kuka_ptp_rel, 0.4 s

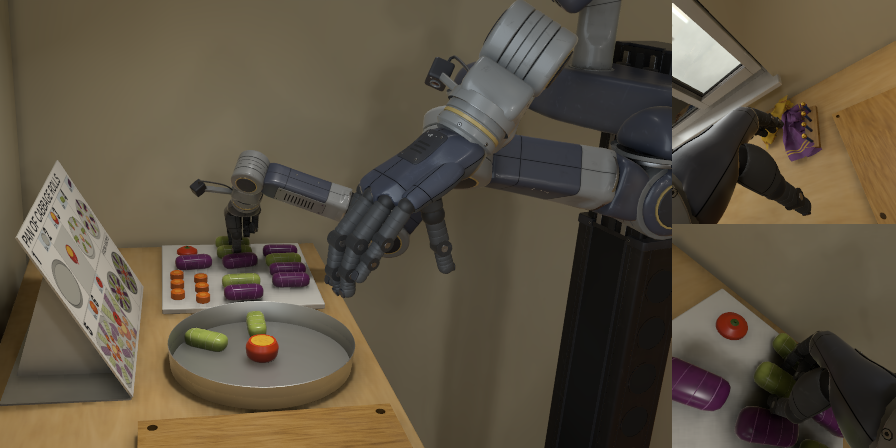R joints 61 40 -36 74 -13 -95 68, 412 -600 30, 0 0 -100, -18 -98 0, 21, tips 15 20 124, 15 70 125, 7 44 74, -10 40 66, -21 39 59. L joints -7 105 62 66 -60 -101 -51, 580 379 387, 0 0 -100, -100 0 0, 96, tips 15 12 123, 21 -106 124, 4 -106 125, -13 -107 122, -28 -104 102. Torso joints 552. Base. Camera 945 1009 675, -41 -85 -32, -91 42 5

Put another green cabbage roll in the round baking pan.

R: GRIP(18.5)
R: SET_index({index_x 0.1, index_y -6.1, index_z 0.1})
